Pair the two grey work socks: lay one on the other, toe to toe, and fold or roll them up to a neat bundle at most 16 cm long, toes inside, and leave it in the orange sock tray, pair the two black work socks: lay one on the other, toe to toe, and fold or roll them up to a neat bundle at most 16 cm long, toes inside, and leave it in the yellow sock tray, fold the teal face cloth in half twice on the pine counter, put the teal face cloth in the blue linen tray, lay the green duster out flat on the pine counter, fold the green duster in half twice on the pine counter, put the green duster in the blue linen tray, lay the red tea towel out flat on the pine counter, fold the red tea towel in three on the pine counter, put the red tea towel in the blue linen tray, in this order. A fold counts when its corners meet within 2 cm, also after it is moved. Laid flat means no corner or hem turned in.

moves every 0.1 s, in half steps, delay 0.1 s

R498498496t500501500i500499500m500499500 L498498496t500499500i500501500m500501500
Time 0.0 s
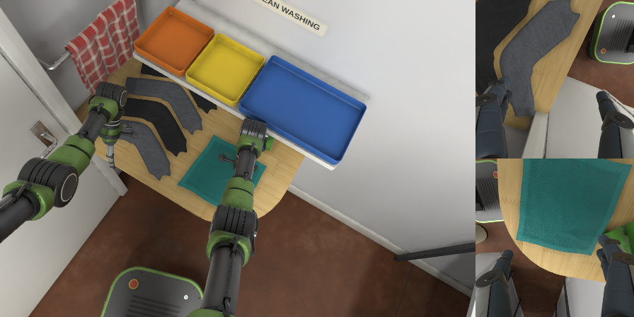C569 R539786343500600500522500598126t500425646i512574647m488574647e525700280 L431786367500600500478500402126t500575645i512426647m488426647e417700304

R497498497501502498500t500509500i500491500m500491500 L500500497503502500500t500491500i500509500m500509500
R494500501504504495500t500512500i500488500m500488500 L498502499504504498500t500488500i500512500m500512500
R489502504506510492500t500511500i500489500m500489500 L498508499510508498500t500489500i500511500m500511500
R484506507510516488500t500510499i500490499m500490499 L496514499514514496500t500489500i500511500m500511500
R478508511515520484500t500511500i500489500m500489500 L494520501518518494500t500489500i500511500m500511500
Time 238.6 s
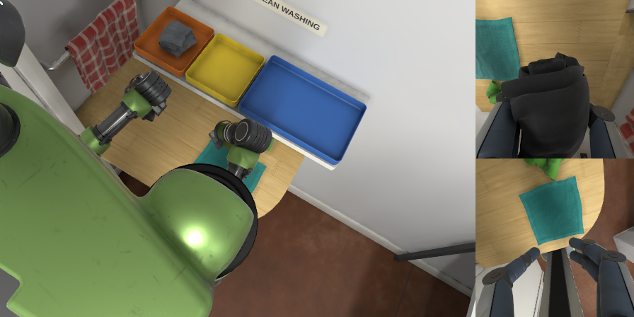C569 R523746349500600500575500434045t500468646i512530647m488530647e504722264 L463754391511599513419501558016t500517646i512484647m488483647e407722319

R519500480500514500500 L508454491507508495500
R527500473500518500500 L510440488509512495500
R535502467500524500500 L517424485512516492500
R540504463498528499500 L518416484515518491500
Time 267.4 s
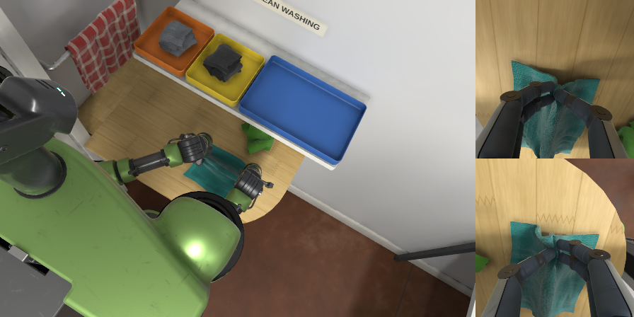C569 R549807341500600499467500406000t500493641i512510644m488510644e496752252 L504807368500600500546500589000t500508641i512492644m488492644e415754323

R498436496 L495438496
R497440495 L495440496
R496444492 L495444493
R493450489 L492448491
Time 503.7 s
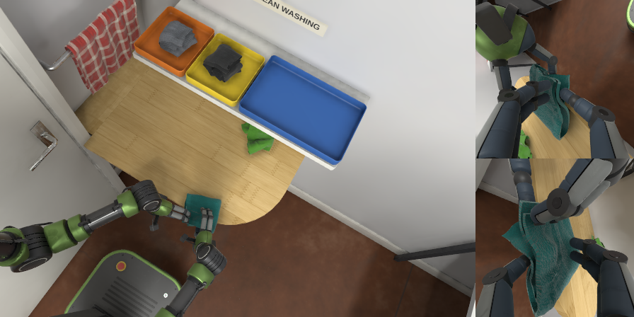C569 R508817312494545589532416544046t500468646i512531646m488531647e470753201 L491812309570569483433572516012t500515645i512486646m488486646e389754272

Lt500497500i500505500m500504500
L496502499t500496500i500505500m500505500
Li500505500m500505500
Lt500496500i500505500m500505500
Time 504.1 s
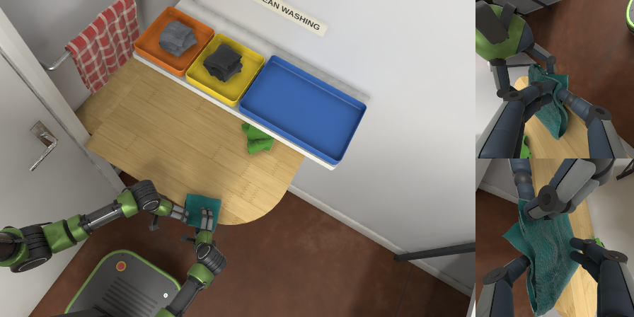C569 R508817312494545589532416544046t500468646i512531646m488531647e470753201 L491813309570569483433572516003t500512645i512492647m488491647e389754272

Lt500495500i500506500m500506500
Li500507499m500506499
Lt500499499m500507499
Lt500494498i500505498m500505498
Lt500490496i500507496m500508496
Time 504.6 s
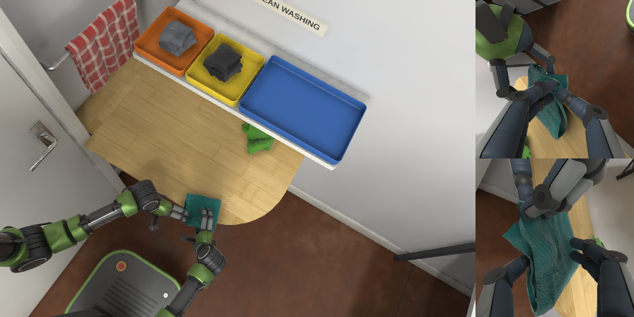C569 R508817312494545589532416544046t500468646i512531646m488531647e470753201 L491813309570569483433572516000t500511646i512496648m488494648e389754272

Li500507496
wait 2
L500498500500500497500
L501500498499500494500
L501500498499500489500
L503502497495500483500
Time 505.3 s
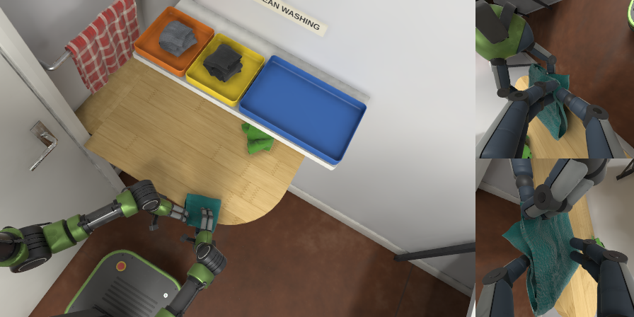C569 R508817312494545589532416544046t500468646i512531646m488531647e470753201 L491813309572567483434574516000t500510646i512496647m488494648e388754272

L503502497495500478500
L504502495495500475500
L504502495494500472500
L504504495494500472500
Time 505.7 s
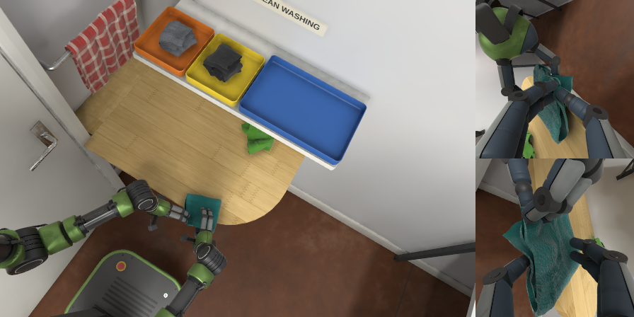C569 R508817312494545589532416544046t500468646i512531646m488531647e470753201 L492813309578559481442581514000t500510646i512496647m488494648e386754271

L504504495493500471500
Rt500501500 L505504497493500471500
R500498497t500505499i500497500m500497500 L507504495493500471500
R498496496t500504500 L504504495494498472500
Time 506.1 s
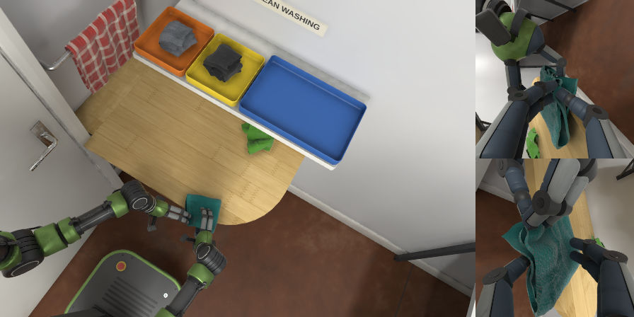C569 R508817312494545589532416544045t500468646i512531646m488531647e470753201 L493814308586546479456589511000t500510646i512496647m488494648e384754269

R498494496t500505499i500496500m500496500 L504504495495500475500
R495492496t500512497i500490498m500490498 L504504495495500478500
Rt500501500i500499500m500499500 L503502497495500481500
R497494497t500508498i500494499m500493498 L503502497497500485500
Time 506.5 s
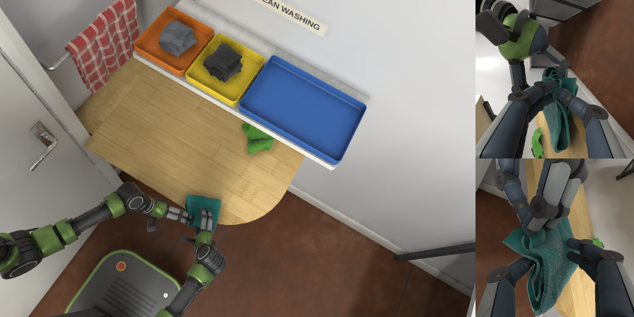C569 R508816311494545589532416544028t500478644i512524645m488523646e470753201 L494814307592532478469595507000t500510646i512496647m488494648e383754268

Rt500495502i500501501m500502501
R498496496i500501501
Rt500493502
hold
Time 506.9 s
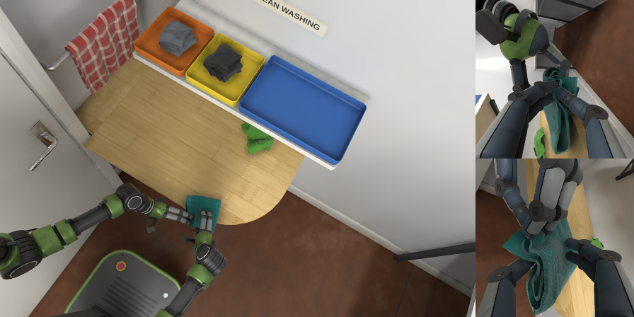C569 R508816311494545589532416544033t500474645i512524646m488524646e469753201 L494814307593528478473596507000t500510646i512496647m488494648e382754268

R498498499
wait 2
Rt500501500
Rt500498500i500503500m500502500 L498498499498500499500
R500500500 L498496499
R502502501t500495500i500505500m500505500 L498496499498500496500
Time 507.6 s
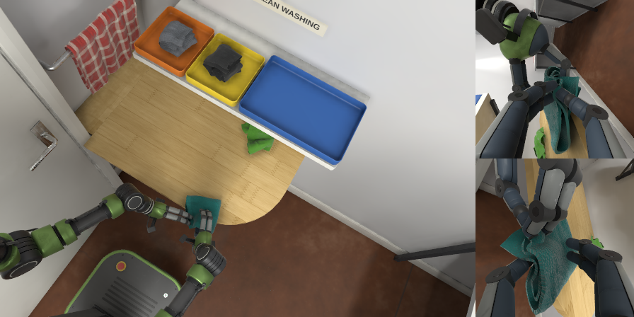C569 R508816311494545589532416544039t500471646i512527647m488526647e469753200 L494814307593528477473596506000t500510646i512496647m488494648e382754268

R502504504 L498494499498500493500
R502504504t500495500i500505500m500505500 L498494499498500490500
R502504504t500498500 L497492500499500489500
R502504504t500497500i500505500m500505500 L497490500499498489500
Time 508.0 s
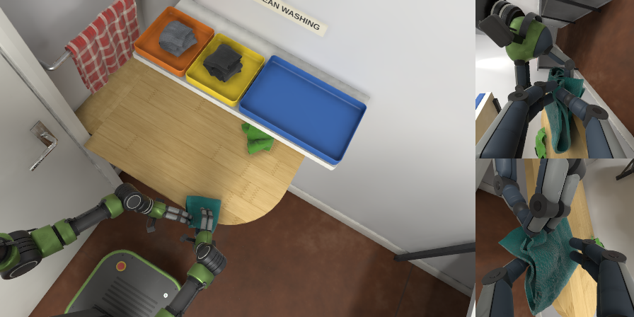C569 R508817312494545589532416544048t500466646i512531647m488531647e470753201 L494813307594524477476597505000t500509646i512496647m488494648e382754268

R502504504 L497490500499498489500
R503504503t500496500i500505500m500505500 L498490499497500487500
R502504501 L498490499497500487500
R503504503t500495500i500505500m500505500 L497492500497500487500
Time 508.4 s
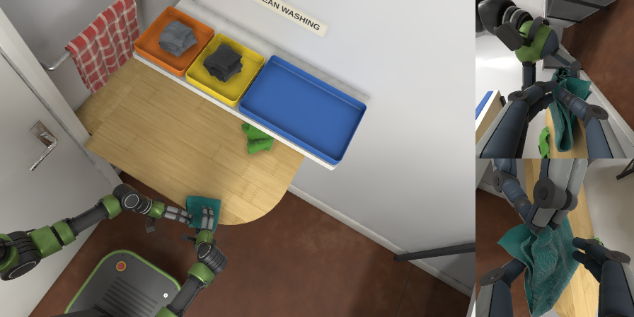C569 R509817312494545589532416544056t500463646i512536647m488536647e470753202 L494812307596518477482598504000t500509646i512496647m488494648e382754268

R502504504 L497492500498500490500
L497492500498500490500
hold
R500500500 L498494499499500494500
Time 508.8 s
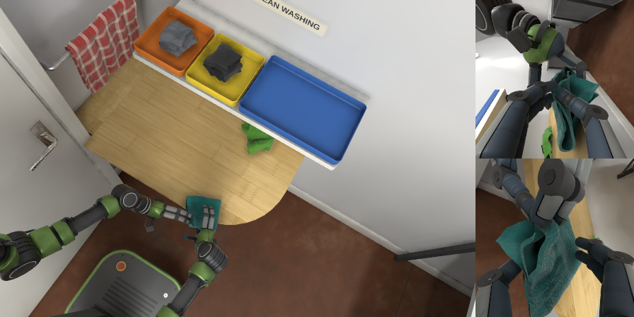C569 R509818313494545589532416544063t500459646i512540647m488539647e471753203 L494811308597512477488599503000t500509646i512496647m488494648e382754268

hold
hold
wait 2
L498502499
L496504499500500503500
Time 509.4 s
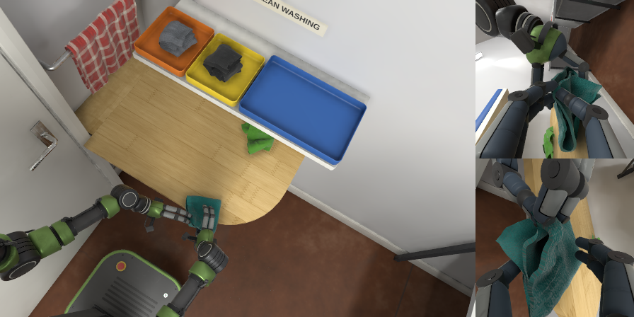C569 R509818313494545589532416544063t500459646i512540647m488539647e471753203 L494810308597511477490599503000t500509646i512496647m488494648e381754268

L494506501502500507500
L493508502503500513500
L495510503503500515500
L493512502503500515500
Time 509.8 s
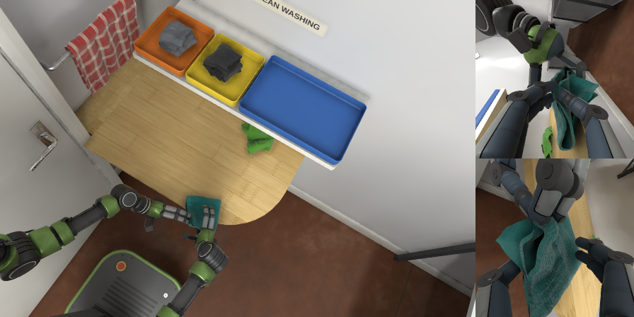C569 R509818313494545589532416544063t500459646i512540647m488539647e471753203 L494811308596514477487599503000t500509646i512496647m488494648e381754267

L493514505505500517500
L492514504505500517500
L492514504505500517500
L492512504503500515500
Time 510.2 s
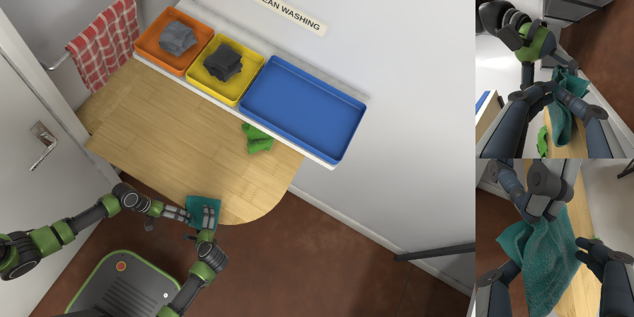C569 R509818313494545589532416544063t500459646i512540647m488539647e471753203 L493814309595522478478597505000t500509646i512496647m488494648e382754268

L493510505503500513500
L495506503502500510500i500507497
L499502502t500496498i500503498m500503498
Lt500503499i500494499m500495499
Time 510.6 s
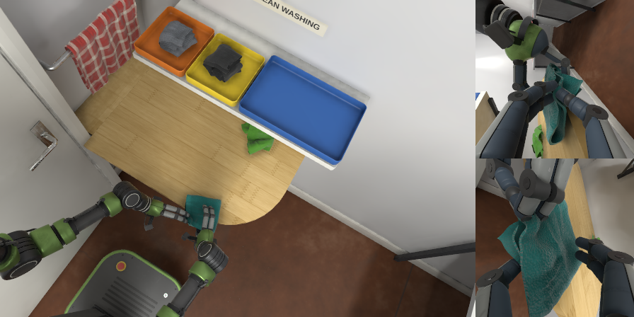C569 R509818313494545589532416544063t500459646i512540647m488539647e471753203 L492816309593530478471595507000t500510646i512496647m488494648e382754268

L501496498t500508500i500488500m500490499
Lt500509500i500488500m500490499
hold
L498496499
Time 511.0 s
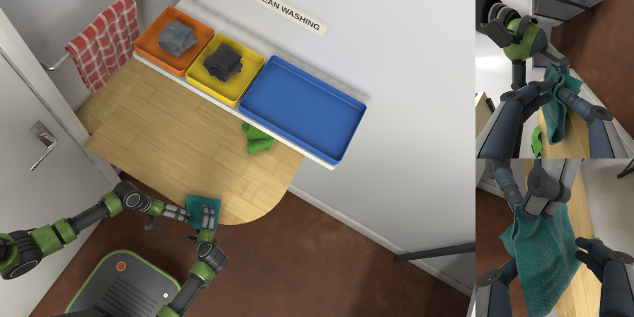C569 R509818313494545589532416544063t500459646i512540647m488539647e471753203 L492816309593531478470595507015t500517645i512485647m488485646e382754268

L497498500t500502500i500497500m500497500
L494498501t500504500i500496500m500496500
L492500504
L489500504t500504500i500496500m500496500
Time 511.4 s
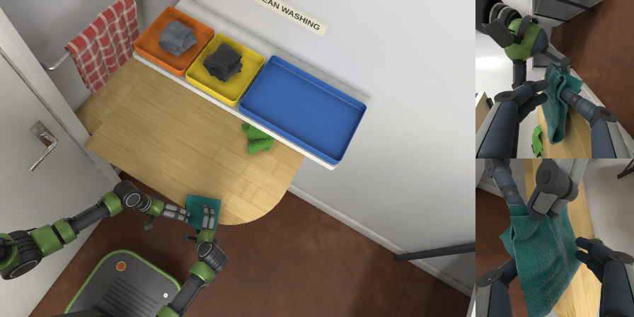C569 R509818313494545589532416544063t500459646i512540647m488539647e471753203 L491815310593531478470595507023t500521645i512481647m488481646e382754268

L487500507t500503500i500496500m500496500
L484500507t500504500i500496500m500496500
L477498510t500506500i500494500m500494500
L470496509
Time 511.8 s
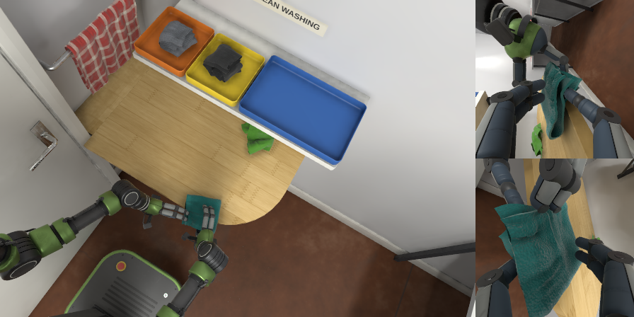C569 R509818313494545589532416544063t500459646i512540647m488539647e471753203 L490815311593531478470595507032t500525645i512476647m488476646e382754268

L467494509
L464492509
L464492509
L464492509
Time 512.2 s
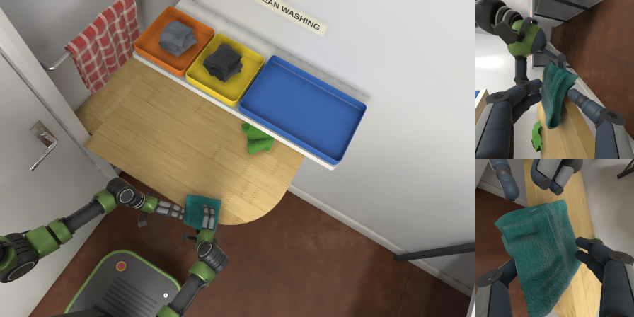C569 R509818313494545589532416544063t500459646i512540647m488539647e471753203 L484815313593531478470595507040t500529645i512472647m488472646e380754265

L462494508
L465494508
L472496506
L485496503
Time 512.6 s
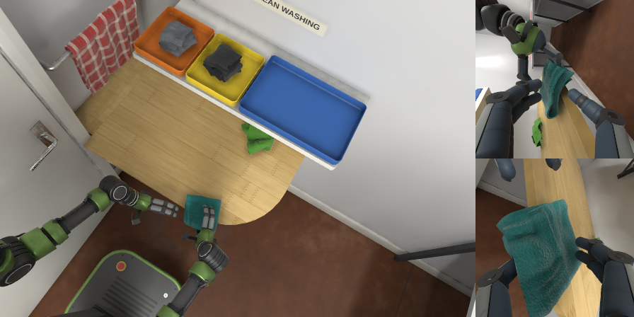C569 R509818313494545589532416544063t500459646i512540647m488539647e471753203 L479814314593531478470595507040t500529645i512472647m488472646e378754263

hold
hold
hold
R495506496503504490500
R492510494507506482500
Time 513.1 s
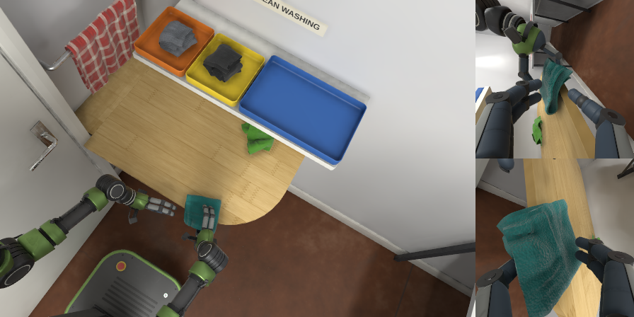C569 R509818313494545589532416544063t500459646i512540647m488539647e471753203 L478814315593531478470595507040t500529645i512472647m488472646e378754263

R488512490509508474500
R484508487510510469500t500503500i500497500m500498500
R481500485511510468500t500506499i500496500m500496500
R477496481509508466500t500502500i500498500m500498500
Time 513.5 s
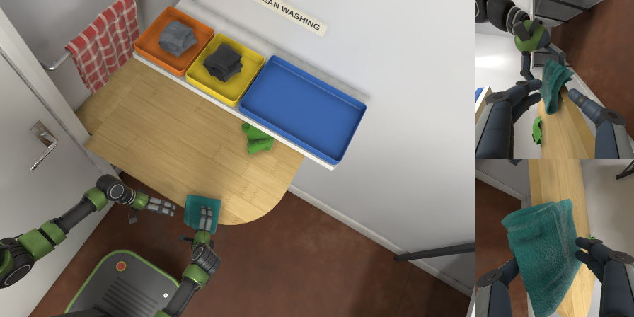C569 R508820312502542591523411540063t500459646i512539647m488539647e469752199 L478814314593531478470595507040t500529645i512472647m488472646e378754263

R477488481509508466500t500507499i500495499m500494499
R477484481509506466500t500502500i500497500m500497500
R480482481509504466500t500504500i500497500m500497500
R481482482509502466500t500499500i500500501m500500501
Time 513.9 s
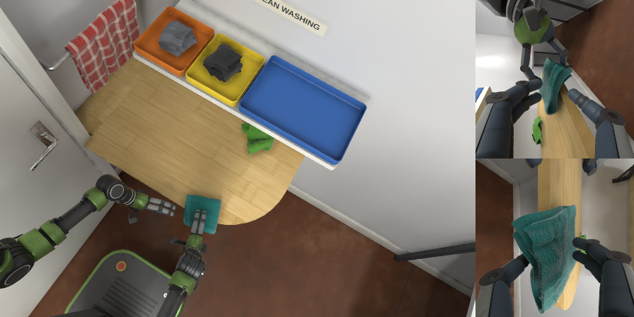C569 R505819310514536592509407535052t500466645i512535646m488534646e469750190 L478814314593531478470595507040t500529645i512472647m488472646e378754263

R483482483508502468500
R483480486508502468500t500501500i500499500
R485480490507500467500t500505499i500496499m500496499
R487482494505500465500t500502500i500497499m500498499
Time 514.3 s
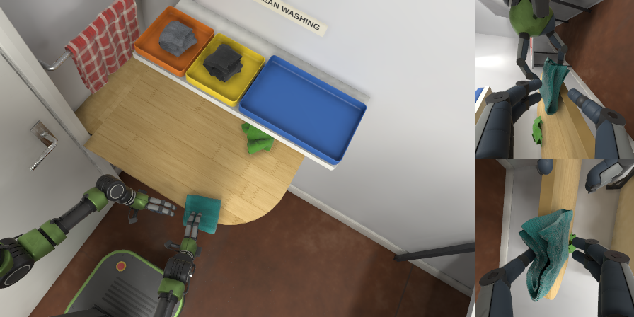C569 R502816307521528594490405531051t500466645i512534647m488534647e472748183 L478814314593531478470595507040t500529645i512472647m488472646e378754263

R488484496503498464500t500505499i500495499m500495499
R491484498503498464500t500501500i500497500m500497500
R493484499503498464500t500505500i500497500m500496500
R494484501502498466500t500500501i500499501m500499501
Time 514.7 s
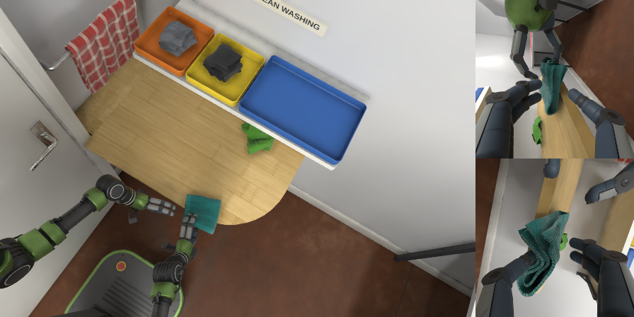C569 R501813306525522594472408529043t500470645i512530646m488530646e477748181 L478814314593531478470595507040t500529645i512472647m488472646e378754263

R495484503502500466500t500505500i500496500m500496500
R496484505502500466500t500498500i500501500m500501500
Ri500501500m500501500
R499492502501500486500
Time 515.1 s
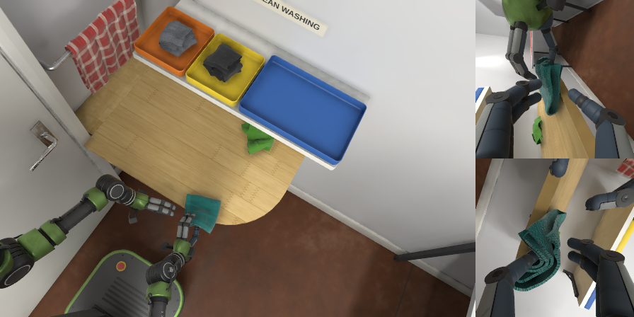C569 R500811307528516595456415528040t500471645i512528646m488528646e480748182 L478814314593531478470595507040t500529645i512472647m488472646e378754263

hold
R498498499
hold
hold
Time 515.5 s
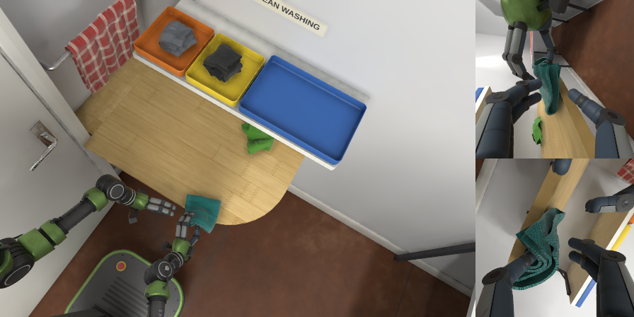C569 R500810307529515595452416528043t500469645i512529646m488529647e481749182 L478814314593531478470595507040t500529645i512472647m488472646e378754263

R503500497504498508500t500503500i500498500m500498500
R505500497507498516500
R508502494510498523500i500497500m500497500
R507502495510498523500t500502500
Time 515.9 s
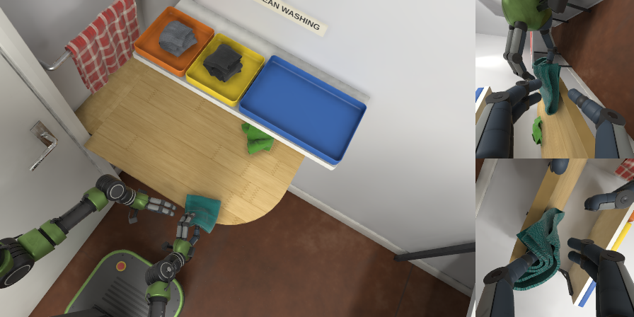C569 R501811307527514595458413525039t500471645i512527646m488527647e479748181 L478814314593531478470595507040t500529645i512472647m488472646e378754263

R507502495508498522500t500505499i500496499m500495499
R505502497506498518500t500504500i500496500m500495500
R504502495506498512500t500504500i500496500
R503504497t500503501i500497501m500496501
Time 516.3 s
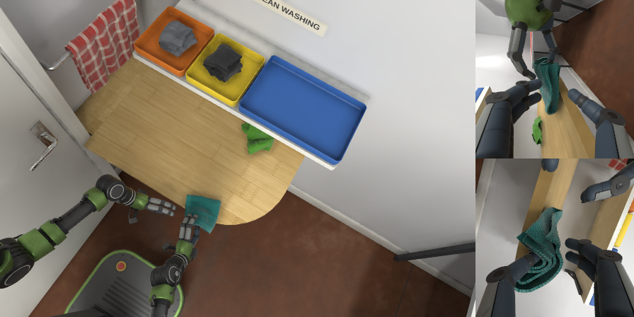C569 R502811306525513596466408522031t500475645i512524646m488523646e476748180 L478814314593531478470595507040t500529645i512472647m488472646e378754263

R503506497t500504500i500496500m500496500
Rt500504500i500496500m500495500
R503506497t500505500i500495500
Rt500503499i500498499m500497499
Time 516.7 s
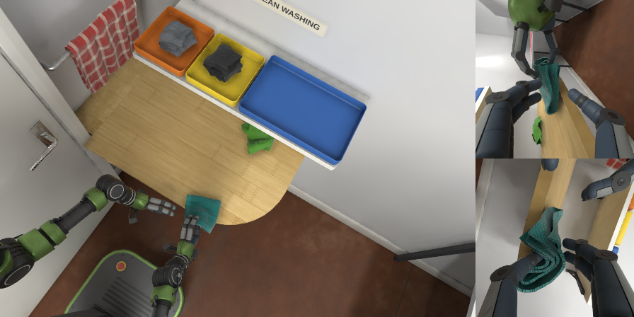C569 R502812306524513596468407520021t500480645i512519646m488518647e475748180 L478814314593531478470595507040t500529645i512472647m488472646e378754263

R500506497t500502500i500498500m500497500
R500504497t500502500
Rt500506498i500496499m500496499
Rt500510497i500492498m500493498
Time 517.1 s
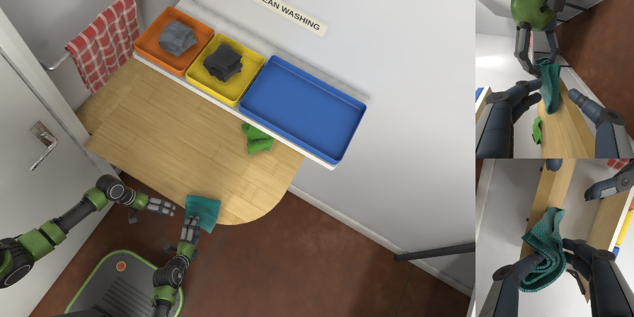C569 R502813306524513596468407520017t500482645i512517646m488515647e475748181 L478814314593531478470595507040t500529645i512472647m488472646e378754263

R500500500t500510496m500492497
Ri500494498
R500500500t500507498i500495499m500494498
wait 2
Ri500494498m500494498
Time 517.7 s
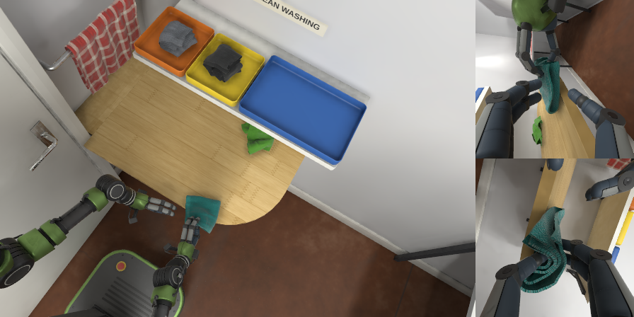C569 R503813306524513596468407520008t500487644i512512646m488512646e475748181 L478814314593531478470595507040t500529645i512472647m488472646e378754263

Rt500507497m500493498
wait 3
Rt500508497
hold
hold
R502494501499502504500 L496492502
R505486504498502506500 L491486505502500501500
R510476510497504513500 L487474510502500504500
R511466514496504517500 L483466515501498506500
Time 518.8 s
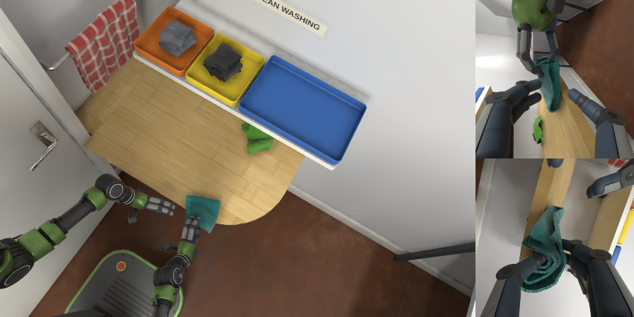C569 R503812306525514596471407521007t500487644i512512645m488512646e474748181 L477812315592532478469595507040t500529645i512472647m488472646e378754262

R518458520494506523500 L479458519502498507500
R518450522494506526500 L477454522502498507500
R521446525494508529500 L480452525502498507500
R521444525496508530500 L483454525501498508500
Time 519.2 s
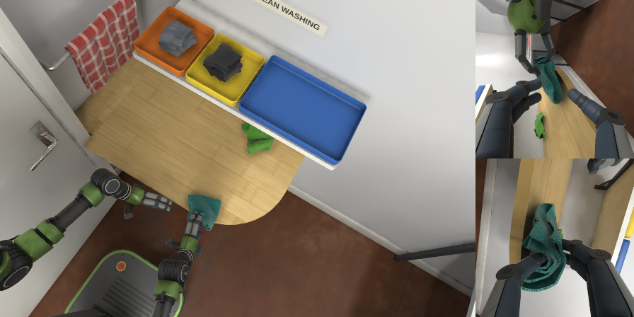C569 R506805310526521594484405525007t500487644i512512645m488512646e472748182 L474806319591535480466594508040t500529645i512472647m488472646e377754261

R522442523497508529500 L487456526502498510500
R523442519501506527500 L491456526502496510500
R525442517503506525500 L496458527502496510500
R526444516503506525500 L497460529502496510500
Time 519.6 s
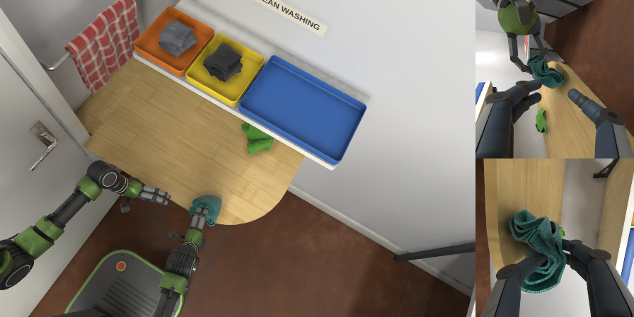C569 R509798313526525593498404526007t500487644i512512645m488512646e470749184 L472800322590540481461592508040t500529645i512472647m488472646e378754262

R527444517501508524500 L499462530502496510500
R529444516502508523500 L502464530502496510500
R530442514502508523500 L503466528502496510500
R530442514502508523500 L504468527502496510500
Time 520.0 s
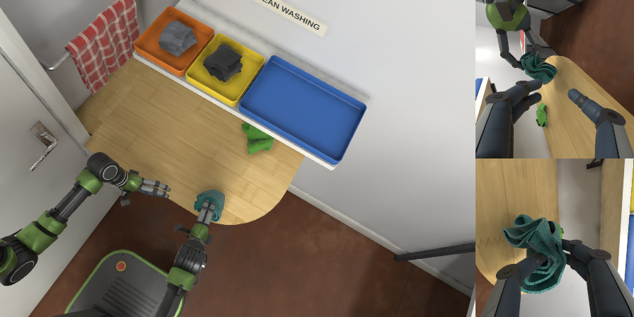C569 R515788316527528592513404525007t500488644i512512645m488512646e468750190 L472794328588545484456589508040t500529645i512472647m488472646e380754265

R530444514502508523500 L505472525502496510500
R530444514504508521500 L508474522501498508500
R531444512503506518500 L508478519
R530444511506506515500 L509480518
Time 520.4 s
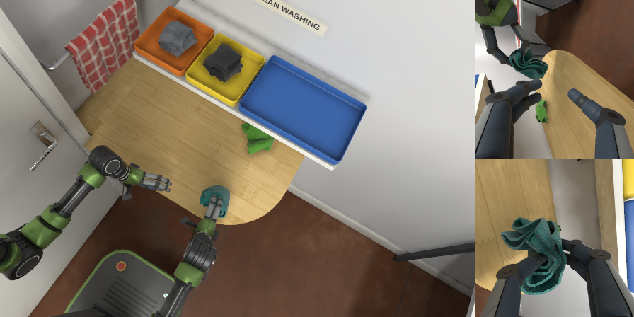C569 R519780318527530592525406523007t500488644i512512645m488512646e469752195 L473790332586550486451587508040t500529645i512472647m488472646e383754269

R531444512506506512500 L510482516
R530444511507508511500 L509484515
R530444511507508511500 L509484515
R530444511507508511500 L509484515
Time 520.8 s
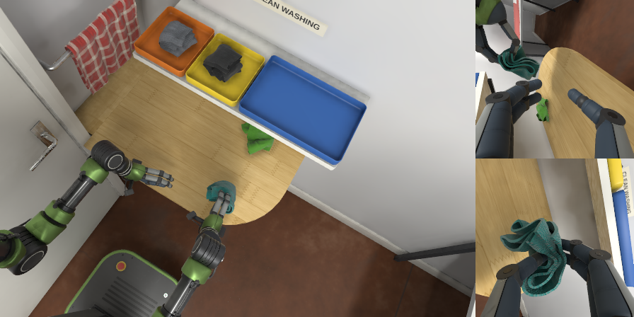C569 R524771320528529591532407519007t500488644i512512645m488512646e470753200 L475787334585550486451587508040t500529645i512472647m488472646e385754272

R531444512507506511500 L509486515
R531446512508506509500 L507488513
R528450510508506509500 L506490512
R525454507506506508500 L505492509
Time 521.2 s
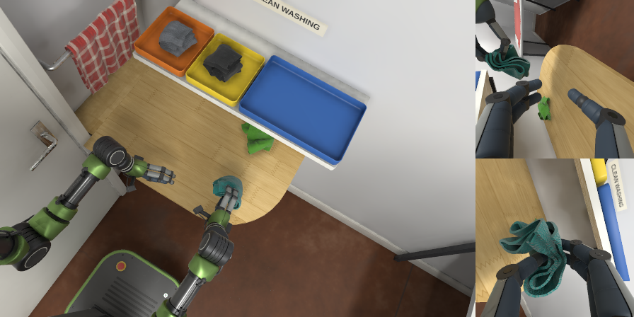C569 R529763322530527592538409514007t500488644i512512645m488512646e472753205 L476785337585550486451587508040t500529645i512472647m488472646e387754274

R519462505505504507500 L504494508
R515470504503504505500
hold
R504490501
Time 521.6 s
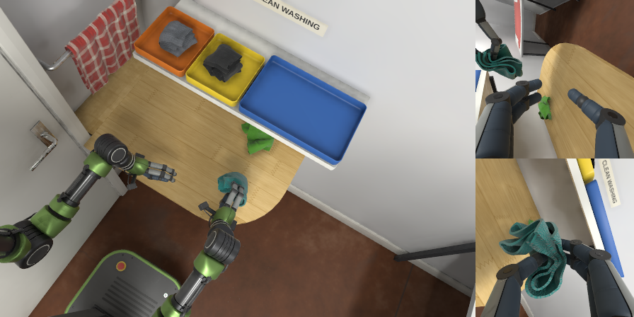C569 R532758323531526591541410512007t500488644i512512645m488512646e474754208 L477785338585550485451587508040t500529645i512472647m488472646e388754275

hold
hold
hold
hold
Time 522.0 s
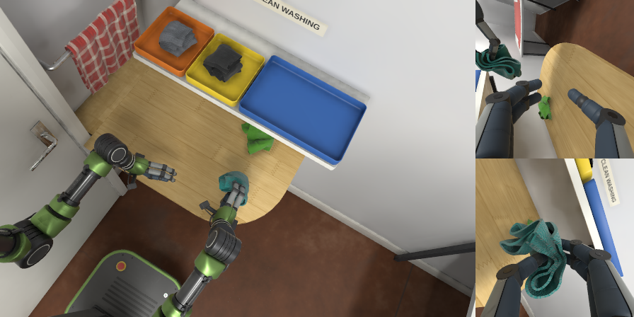C569 R532757324531526591541410512007t500488644i512512645m488512646e474754208 L477785338585550486451587508040t500529645i512472647m488472646e388754275

hold
hold
hold
hold
